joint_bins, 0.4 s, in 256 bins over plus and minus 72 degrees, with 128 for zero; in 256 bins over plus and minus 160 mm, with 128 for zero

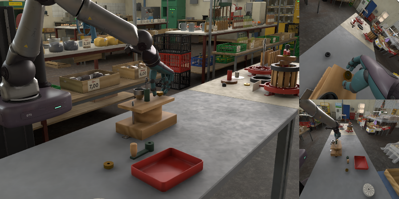R joints -3 37 47 95 0 32 -49, 424 384 130, -1 -2 -100, 7 100 -2, 39, tips 15 20 124, 23 74 125, 6 73 126, -10 39 64, -22 40 58. Torso joints 597. Base. Camera 1155 -554 446, -61 74 -28, 77 64 -1

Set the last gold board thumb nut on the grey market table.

77 111 73 139 110 110 208 103 128 128 128 128 128 128 128 128 128 128 129 129 129 127 129 129 128 128 128
